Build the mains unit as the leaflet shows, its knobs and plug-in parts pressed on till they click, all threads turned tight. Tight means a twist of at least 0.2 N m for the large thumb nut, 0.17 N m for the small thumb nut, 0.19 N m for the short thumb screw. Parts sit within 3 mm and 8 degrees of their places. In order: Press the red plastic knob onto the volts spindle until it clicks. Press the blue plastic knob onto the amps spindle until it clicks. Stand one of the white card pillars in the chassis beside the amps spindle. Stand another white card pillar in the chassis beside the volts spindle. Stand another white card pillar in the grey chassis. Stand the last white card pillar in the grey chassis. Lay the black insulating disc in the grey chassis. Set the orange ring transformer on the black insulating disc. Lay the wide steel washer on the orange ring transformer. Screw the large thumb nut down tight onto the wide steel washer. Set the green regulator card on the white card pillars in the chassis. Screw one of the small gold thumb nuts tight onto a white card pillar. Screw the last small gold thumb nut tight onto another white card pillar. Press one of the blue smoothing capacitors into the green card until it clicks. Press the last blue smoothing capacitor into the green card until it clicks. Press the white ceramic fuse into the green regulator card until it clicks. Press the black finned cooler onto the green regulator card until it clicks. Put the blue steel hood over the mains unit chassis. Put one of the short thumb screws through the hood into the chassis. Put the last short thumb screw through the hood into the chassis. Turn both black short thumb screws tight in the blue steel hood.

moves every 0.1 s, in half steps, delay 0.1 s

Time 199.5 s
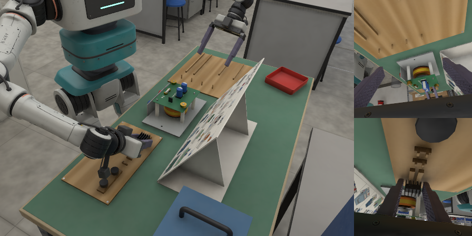C541 R481670415539555574412499547041e391606395 L545644509457577452574500433128e534586605

R502498501512500492500
hold
hold
hold
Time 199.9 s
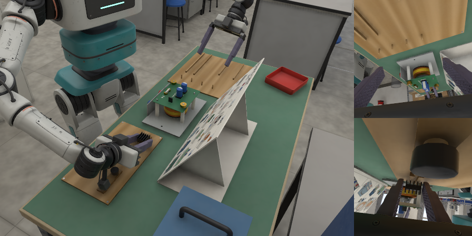C541 R481670416542547578412501547041e392609396 L545644509457577452574500433128e534586605

R500500500500500500460
hold
hold
hold
hold
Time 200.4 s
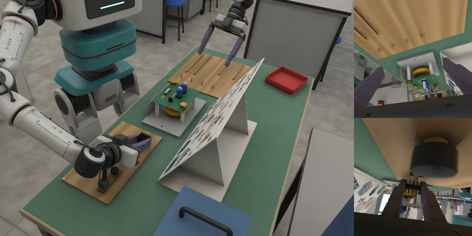C541 R481670416542547578412501547031e392609396 L545644509457577452574500433128e534586605

hold
R497486501497500503500
R497456503493500506500e483462489
R494442504475500513500
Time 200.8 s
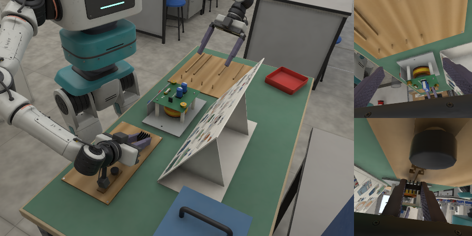C541 R481668416541549577412500547031e391608396 L545644509457577452574500433128e534586605

R486450507449498529500
R477472508430498538500
R476494505425500540500
R474506504425500540500
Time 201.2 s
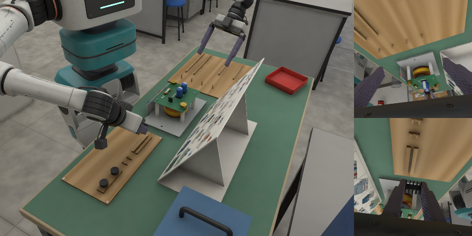C541 R478659417526583550412500547031e386590393 L545644509457577452574500433128e534585605

R473508502422500541500e581418508
R475506498422500541500
R475502498422500541500
R477510499431502536500
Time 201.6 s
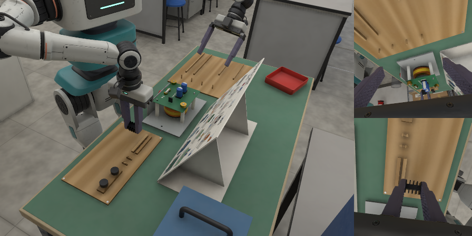C541 R472660418497600495412499547031e403573394 L545644509457577452574500433128e534586605

R483526499445502529500
R489536500464500520500
R495536502482500508500
R497528501495500502500
